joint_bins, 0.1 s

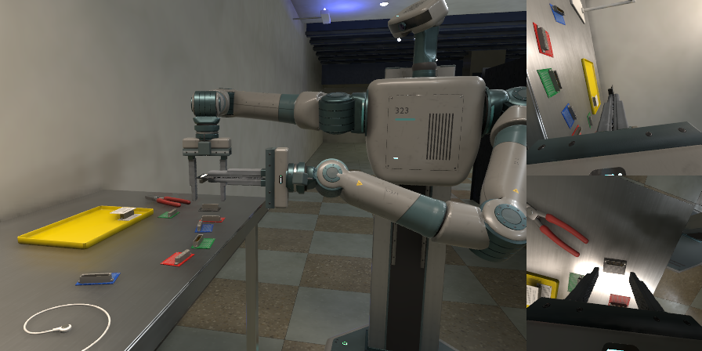R joints 75 111 -75 129 94 -87 6, 285 -575 42, 0 0 -100, -23 97 0, 71. L joints 54 -13 -75 89 23 -22 -62, 477 -467 137, 17 -99 0, 0 0 100, 1. Torso joints 611. Camera 1214 -125 274, -94 -29 -17, -29 96 0

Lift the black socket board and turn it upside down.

127 128 126 128 127 130 128 136 128 128 128 128 128 128 128 1 128
